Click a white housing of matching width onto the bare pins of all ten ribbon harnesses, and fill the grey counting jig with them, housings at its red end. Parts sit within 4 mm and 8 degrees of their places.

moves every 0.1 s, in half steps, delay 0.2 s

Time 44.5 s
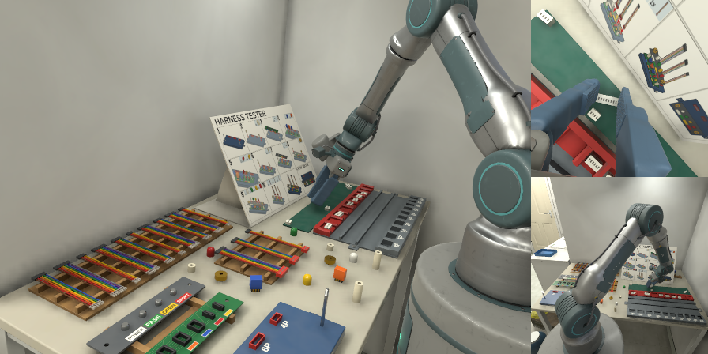C518 R544608543459591504491491599032e588478480

R518488447497400501500
R517492446497398500500
R517496445497398500500
R516496444499398498500
R517498446497398499500
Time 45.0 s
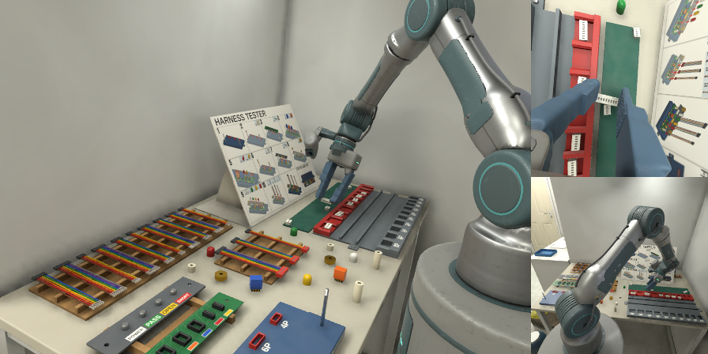C518 R548604530470591471418491557032e587480482

R515498446498398500500
R515500446498400500500
R516500444500400498500
R516500446501400498500
R516502451499408497500
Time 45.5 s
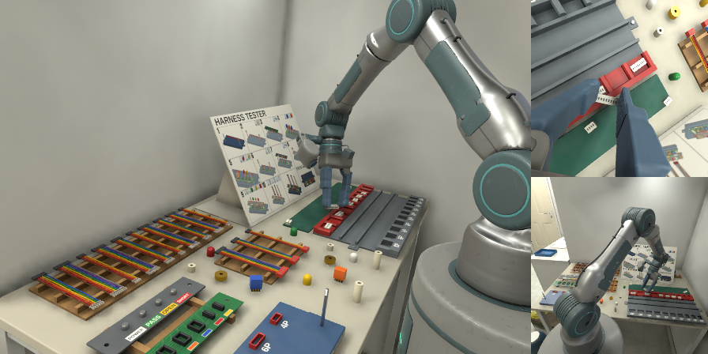C518 R552605516506591458406491467032e578482480

R513504458499420499500
R508510471499446498500
R504514484500472500500
R503510492500488500500
hold
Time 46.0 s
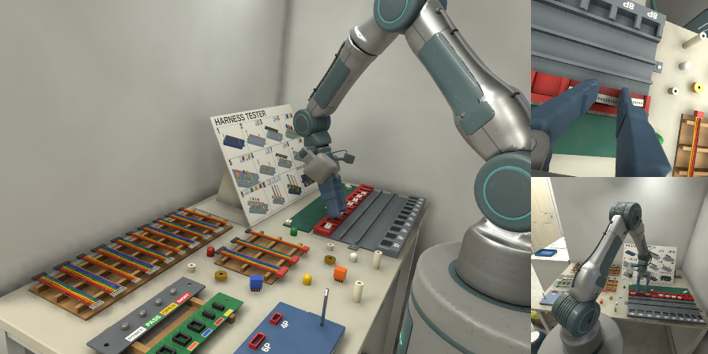C518 R555607506532590472449492414032e568477471

R500498496
hold
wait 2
R501500497
R501502497500500500510
R501502497500500500505
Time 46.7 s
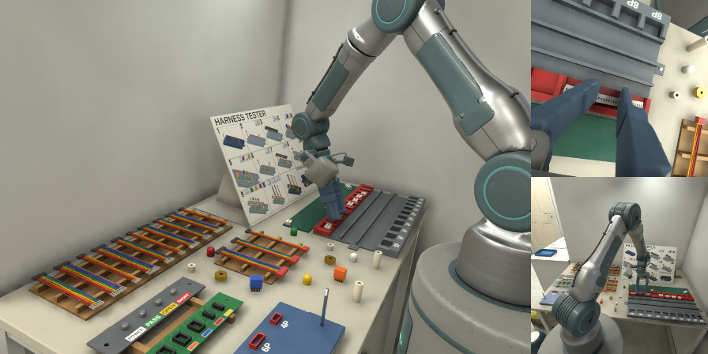C518 R555608505533590473452492413032e567478470

R501500497
hold
hold
hold
R499498498
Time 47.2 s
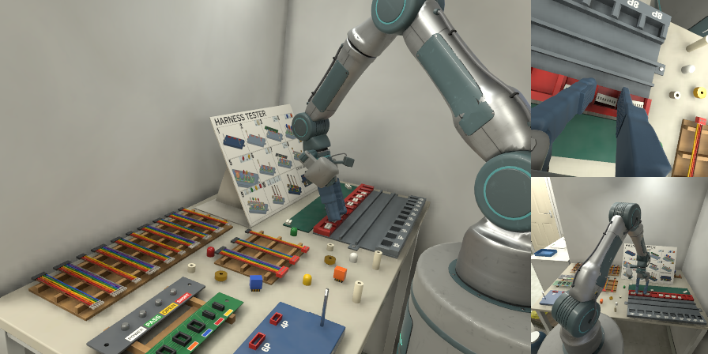C518 R555608505533590473452491413037e567478471

R490490497500498500500
R476478495499496503500
R448476493493490505500
R420482492489486506486
R402494490487484506500
R402502490487484507500
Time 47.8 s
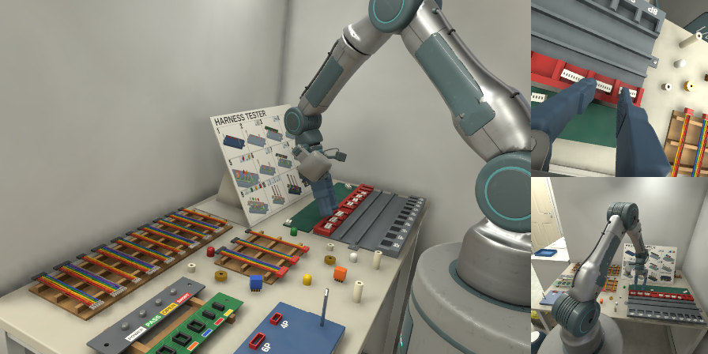C518 R547605505533590472457488411037e565478469

R423508492491486506500
R449512494495492505500
R476508496496496504500
R492500496
hold
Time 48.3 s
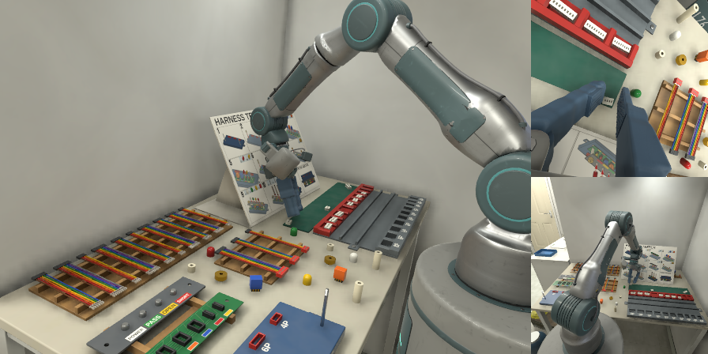C518 R527607503532589468468478408023e554487469

hold
hold
R502512500
R502524500
R502526498
R502516498
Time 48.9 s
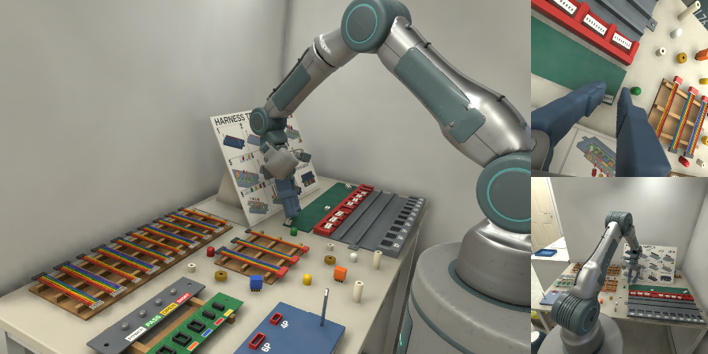C518 R526608503531589467469477408023e553488470

R502510496
R502504498500500500488
hold
hold
R500502496
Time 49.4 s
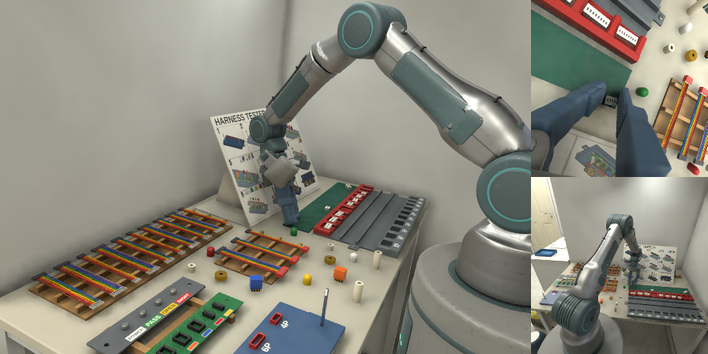C518 R526612503532589468469478408023e552491471

hold
hold
R502498496500500500494
R502482498500502500500
R508466504500510500500
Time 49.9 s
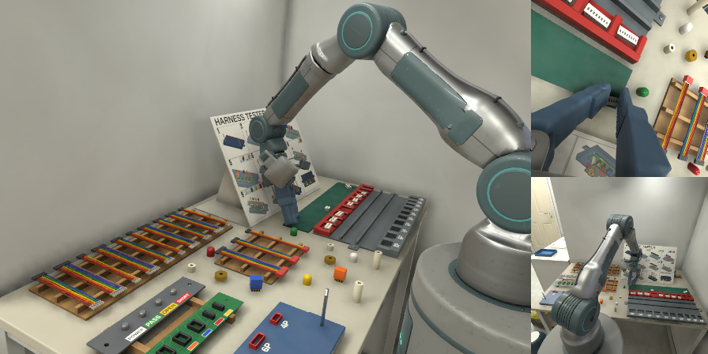C518 R526613503532589467469477408016e552491471

R527462529502538500500
R549472555500570500500
R563482573498590500500
R566488579500596500500
R566490578503598501500
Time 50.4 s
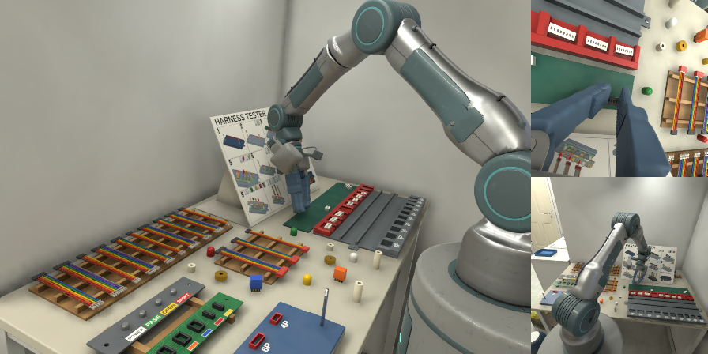C518 R534606512518589458438478425016e560488475

R563492577503600500500
R565494578502600501500
R567496580502600501500
R567496581502600501500
R565496579502598500500
